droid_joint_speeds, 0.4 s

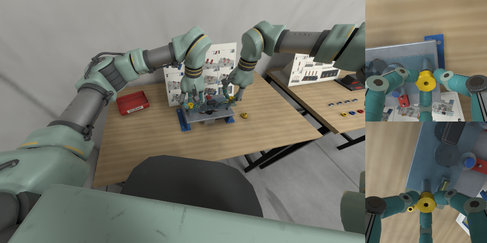R joints 109 28 -112 85 -101 95 -164, 558 -162 152, 0 0 -100, 99 14 0, 22, tips 0 -19 146, 17 10 146, -16 9 145. L joints 87 15 -76 94 -140 131 164, 491 27 152, 0 1 -100, -68 73 0, 22, tips 0 20 146, 17 -10 146, -15 -10 146. Torso joints 314. Base. Camera 101 9 540, 59 8 -80, 14 -99 0

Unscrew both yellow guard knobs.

[-0.05, 0.02, 0.09, 0.00, -0.09, 0.06, 1.76, 0.77, 0.000, -0.020, 0.002, 0.016, 0.008, 0.002, -0.018, 0.009, 0.002, 0.18, 0.03, -0.26, 0.00, 0.37, -0.37, -1.55, 0.76, 0.000, 0.019, 0.001, 0.019, -0.011, 0.002, -0.021, -0.010, 0.002, 0.000, 0.000, 0.000, 0.000]
